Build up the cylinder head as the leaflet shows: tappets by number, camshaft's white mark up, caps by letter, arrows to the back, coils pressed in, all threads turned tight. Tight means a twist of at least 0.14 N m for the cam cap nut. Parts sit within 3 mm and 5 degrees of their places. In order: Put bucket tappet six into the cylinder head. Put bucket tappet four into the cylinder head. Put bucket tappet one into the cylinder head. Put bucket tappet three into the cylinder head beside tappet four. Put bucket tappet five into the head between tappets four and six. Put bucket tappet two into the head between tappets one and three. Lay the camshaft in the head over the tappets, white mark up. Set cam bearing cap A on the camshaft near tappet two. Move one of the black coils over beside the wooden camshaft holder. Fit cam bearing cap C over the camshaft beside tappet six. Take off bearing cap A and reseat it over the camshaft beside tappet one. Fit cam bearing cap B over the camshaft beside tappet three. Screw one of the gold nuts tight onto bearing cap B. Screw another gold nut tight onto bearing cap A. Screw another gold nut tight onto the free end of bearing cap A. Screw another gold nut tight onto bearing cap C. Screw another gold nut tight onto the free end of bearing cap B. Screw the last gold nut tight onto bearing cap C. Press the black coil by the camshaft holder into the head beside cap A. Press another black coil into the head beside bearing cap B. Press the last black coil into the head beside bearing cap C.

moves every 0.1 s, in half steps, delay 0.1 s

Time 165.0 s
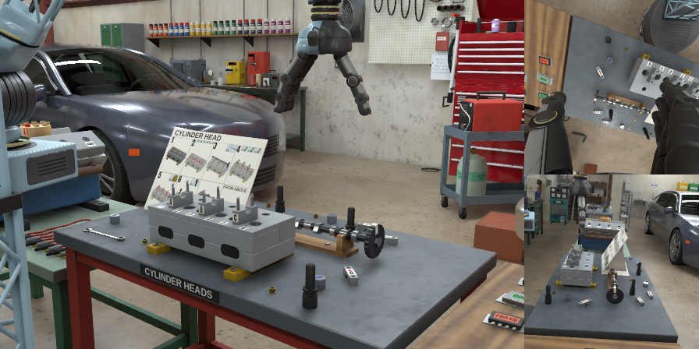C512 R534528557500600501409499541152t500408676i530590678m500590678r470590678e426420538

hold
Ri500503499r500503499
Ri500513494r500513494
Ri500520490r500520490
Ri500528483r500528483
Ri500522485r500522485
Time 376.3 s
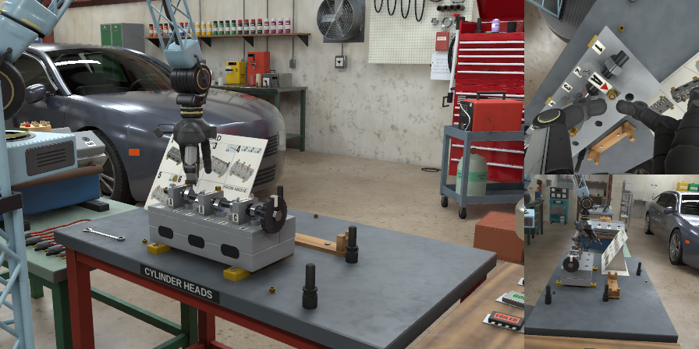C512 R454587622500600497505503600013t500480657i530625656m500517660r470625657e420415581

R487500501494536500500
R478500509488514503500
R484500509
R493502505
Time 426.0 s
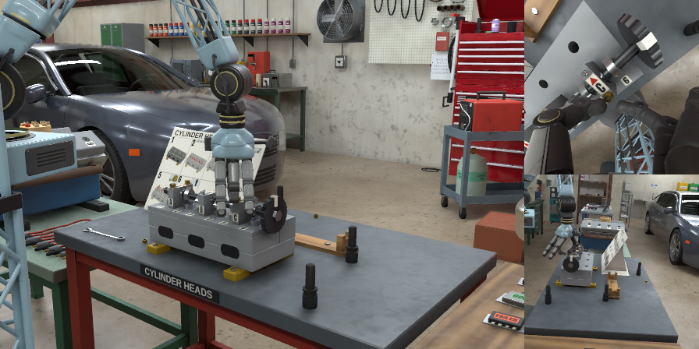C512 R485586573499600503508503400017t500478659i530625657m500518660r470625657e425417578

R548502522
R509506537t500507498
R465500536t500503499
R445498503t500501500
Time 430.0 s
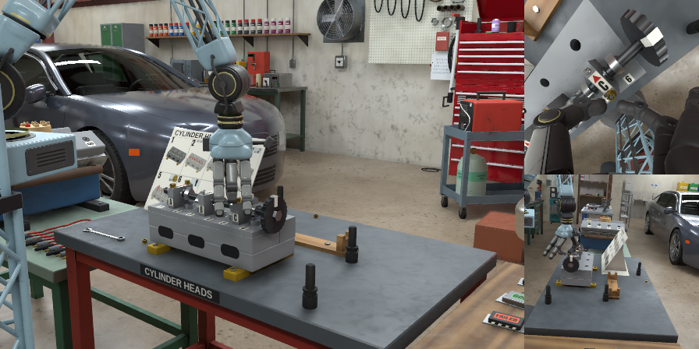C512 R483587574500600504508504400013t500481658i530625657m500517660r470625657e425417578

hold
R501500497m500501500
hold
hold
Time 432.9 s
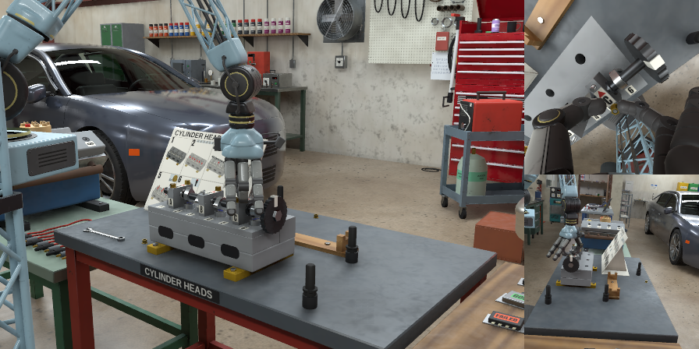C512 R489586577501600503508503400019t500480658i530625657m500522662r470625657e426419581

R473502459m500492497
R529498465m500497499
R547502498
R548500524m500501500
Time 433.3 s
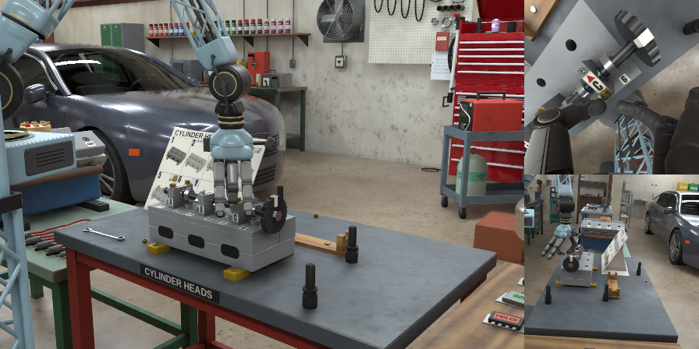C512 R484587572499600504509504400015t500479658i530625657m500517660r470625657e426417577

R533500538
R482504535
R453498506
R444502473m500495498
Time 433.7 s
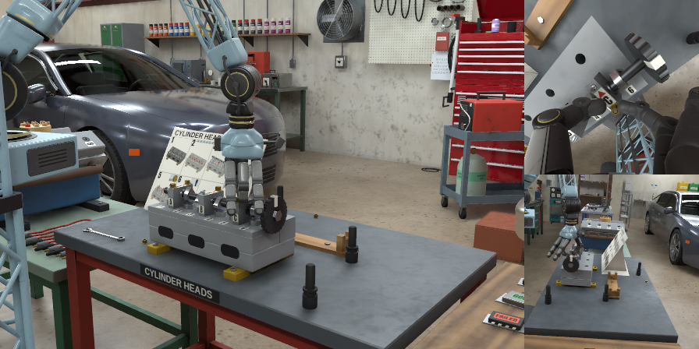C512 R489587577500600503508503400017t500480658i530625657m500520660r470625657e426419581

R475502459m500492497
R529498465m500497499
R546502496m500499500
R548500524
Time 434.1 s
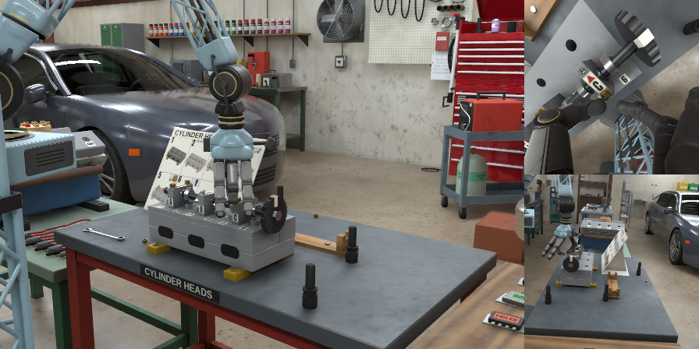C512 R484587572499600504509504400015t500479658i530625657m500517660r470625657e426417577

R533502538m500501500
R484504535
R461496505
R452500476m500495498
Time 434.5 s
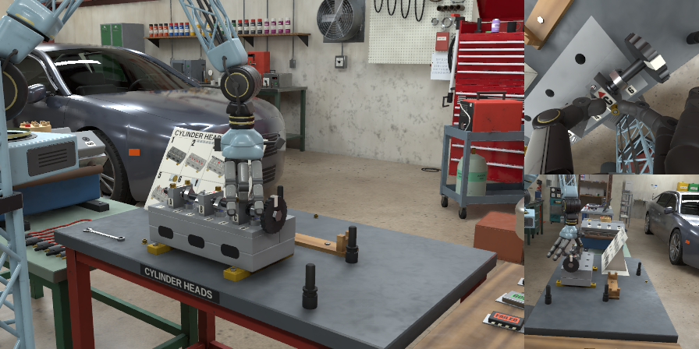C512 R489587578500600503508503400019t500480658i530625657m500522662r470625657e426419581

R465500478m500493497
Rm500497499
Rm500499500
R501500497
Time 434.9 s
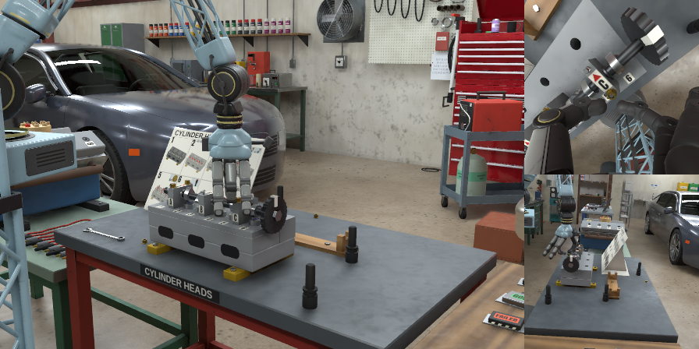C512 R482587574500600504508504400014t500480657i530625657m500518660r470625657e424417578

hold
hold
R501500502
hold
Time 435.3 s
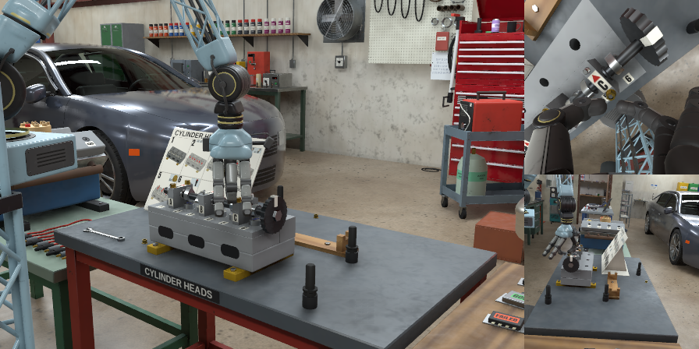C512 R483587574500600503508503400013t500480658i530625657m500517660r470625657e424417578

R510500492
R524500475
R538500482
R556500510
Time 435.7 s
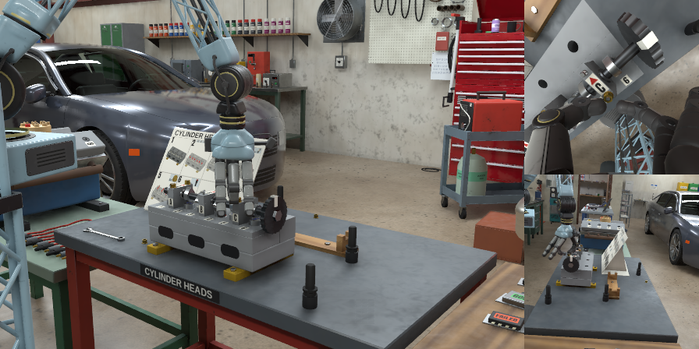C512 R484587573499600503508504400016t500478658i530625657m500517660r470625657e426418578

R550502534
R527498545t500504499
R463504521t500502500
R442496485t500501500
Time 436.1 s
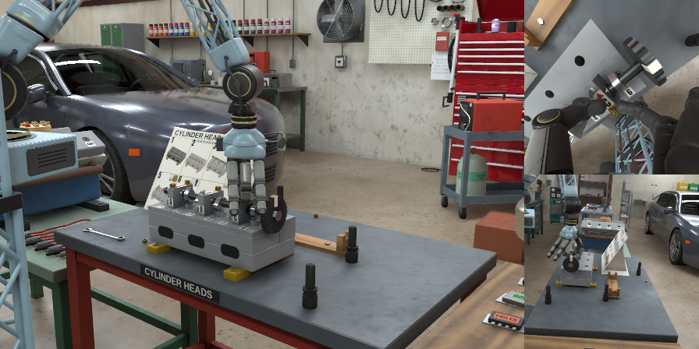C512 R490587578499600503509503400014t500480658i530625657m500518660r470625657e427419581

R453502465t500499500
R510500461t500499500
R546500479
R557500513
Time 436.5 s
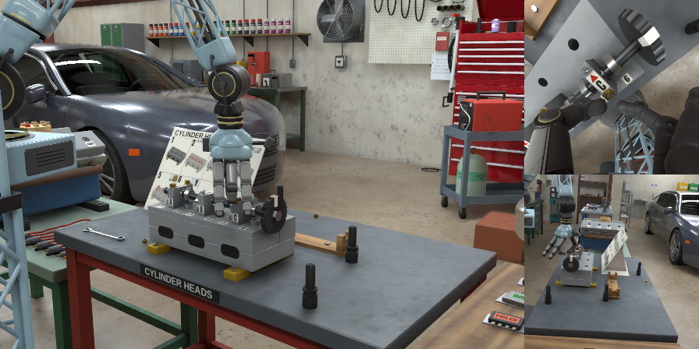C512 R484587573500600504508504400015t500479658i530625657m500518660r470625657e425417578

R543500532t500505498e513514516
R490504539t500504499
R452498520t500502500
R443498487
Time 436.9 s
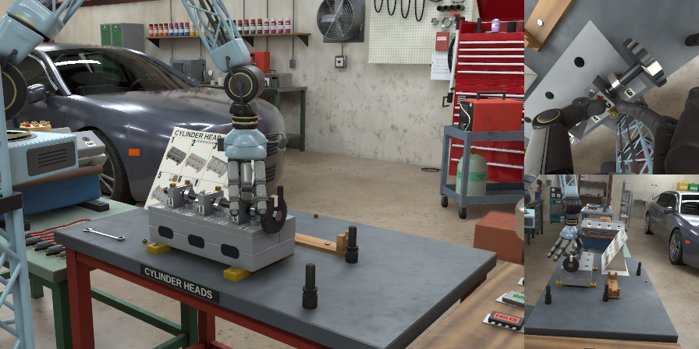C512 R490587577499600503508503400015t500480658i530625657m500518660r470625657e427419581

R460502466
R512500461m500495498
R544500480m500499500
R546500514t500501499
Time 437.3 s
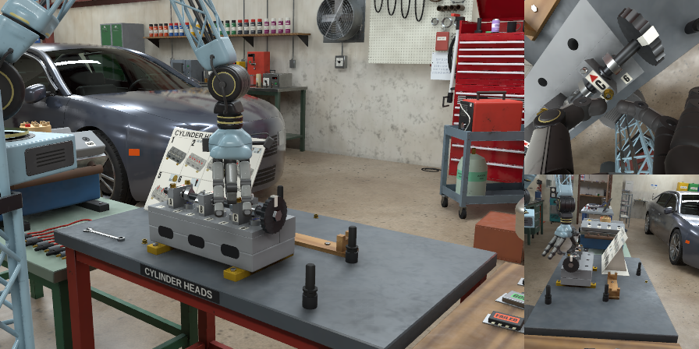C512 R484587572500600504508504400015t500479659i530625657m500517660r470625657e425417577

R536500531
R493504537t500504498
R463498521t500501500
R448500489
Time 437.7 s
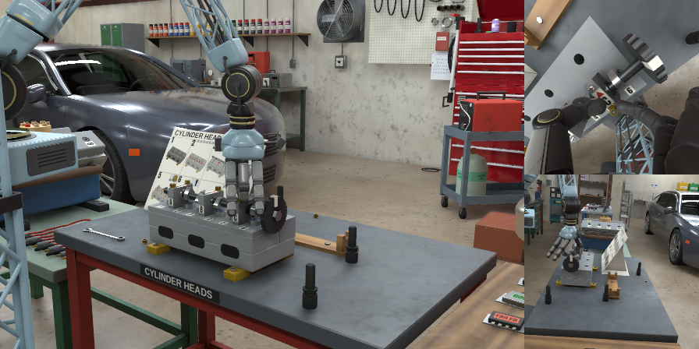C512 R489587577500600503508503400017t500480658i530625657m500520661r470625657e427419581

R462502466m500492497
R512500461m500495498
R541500479m500499499
R546500512
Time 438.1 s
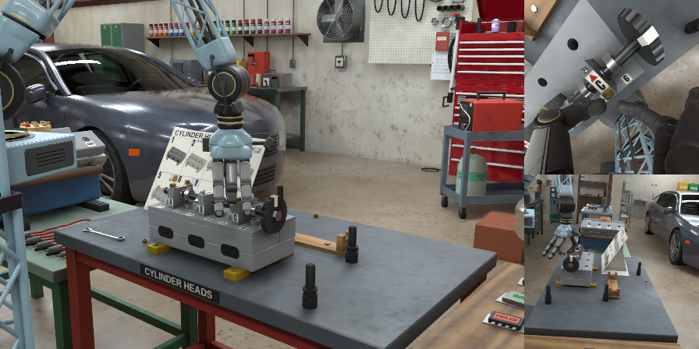C512 R484587572500600504508504400015t500479659i530625657m500517660r470625657e426417577

R534500531t500505497
R494504539t500505498
R464498523t500502499
R447500487
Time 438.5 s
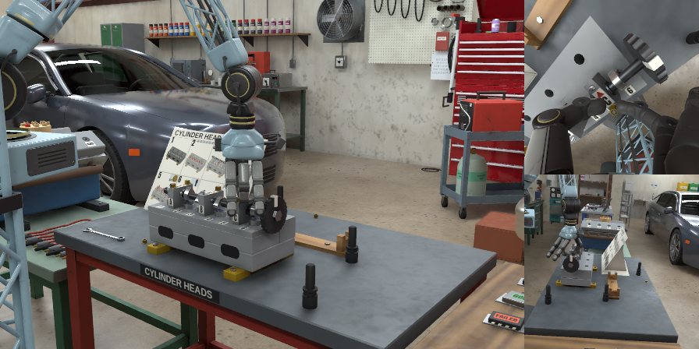C512 R489587577500600503508503400017t500480658i530625657m500520661r470625657e427419581

R462502466m500492497
R512500461m500495498
R544500480t500499500m500498500
R546500512t500501500m500500501
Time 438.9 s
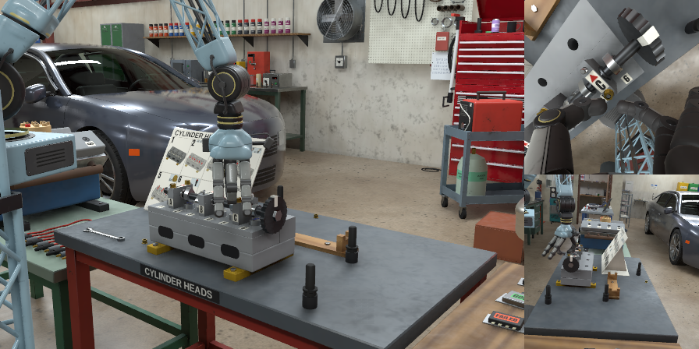C512 R484587572500600504508504400015t500479658i530625657m500518660r470625657e425417578

R534500531t500505498
R492504540
R468498522
R456500488t500501500m500497499
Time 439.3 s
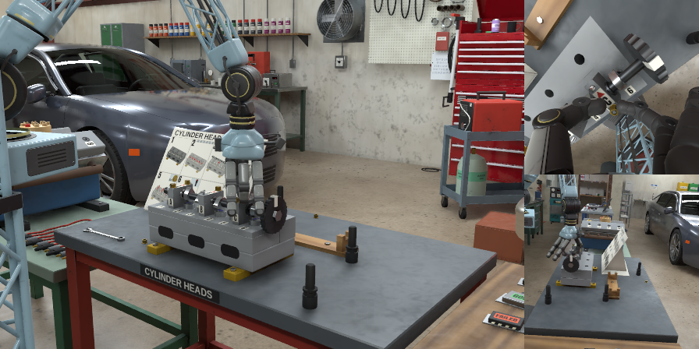C512 R489587577500600503508503400017t500480658i530625657m500520661r470625657e427419581

R460502475t500499500m500492497
Rt500499500
Rm500499499
hold
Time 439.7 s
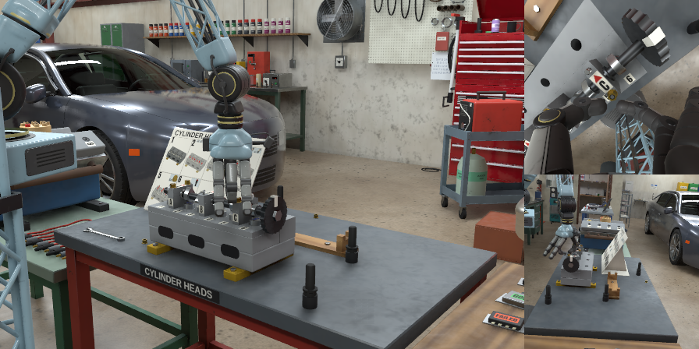C512 R483587575500600503508503400013t500480658i530625657m500517660r470625657e424417579

R499500498m500501500
hold
hold
hold
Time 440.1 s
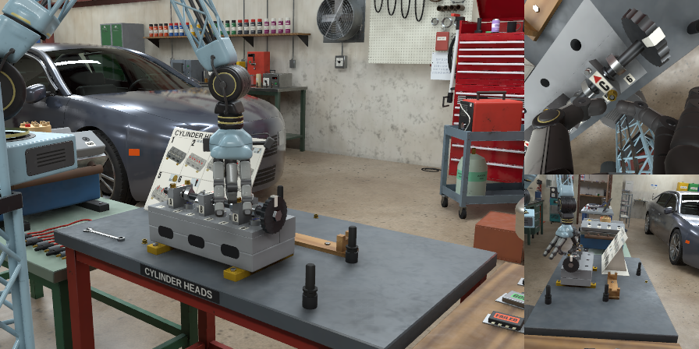C512 R483587575500600503508503400014t500480658i530625657m500517660r470625657e425417579

R512498497506516500500
R523498497513530501500e517502463
R520500496511524500500
R510502498
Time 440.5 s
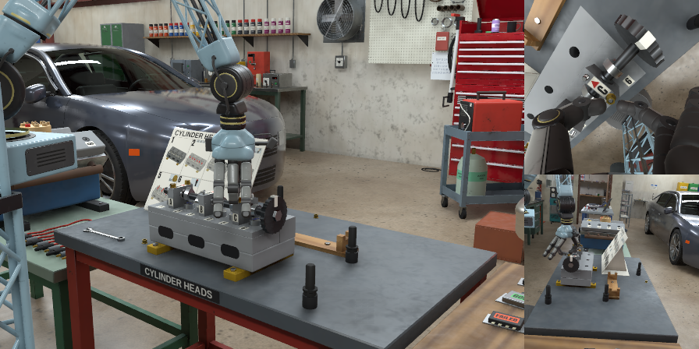C512 R485587575500600506500506400014t500480658i530625657m500518660r470625657e426417576

R502502504t500501500
hold
hold
hold
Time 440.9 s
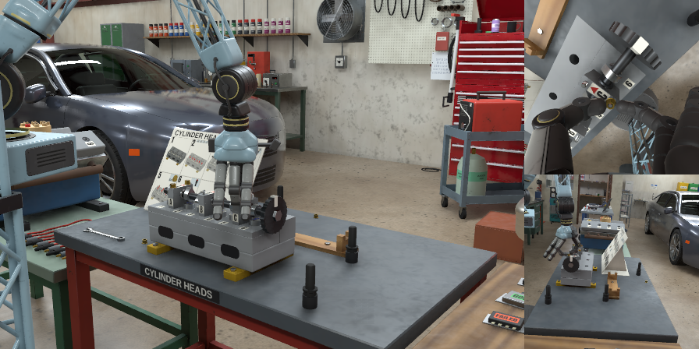C512 R487587574501600510493510401014t500480658i530625657m500518660r470625657e427418574

Rm500499500
R500502500m500495500
R501504502500510500500
R501504502500520500500m500495500
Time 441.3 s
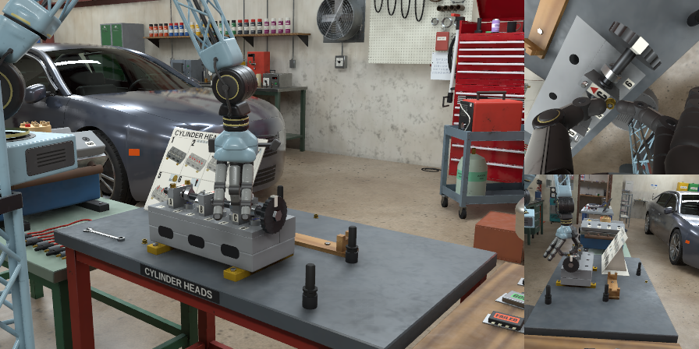C512 R487587575501600510493510401014t500480658i530625657m500517660r470625657e427418574

R498502501500526500500m500499501
R498502501501528502500t500509495i500498501m500487493r500498502
R500502500500518500500t500518489i500495504m500474482r500495505
R501502502500506500500t500525483i500493506m500466471r500492506
